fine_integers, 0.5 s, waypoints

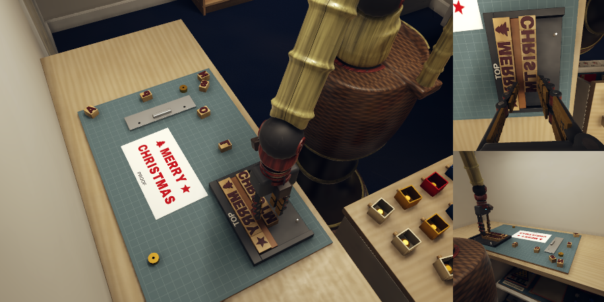R 512 244 73, 0 0 -100, -100 9 0, 41. Base. Camera 821 562 887, -31 -51 -80, -86 52 0
51202,24372,7259,-21189,23186,-61,4132,0,0,0

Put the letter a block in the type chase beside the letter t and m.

56128,13273,8329,-18731,25228,20,4443,8,7,1
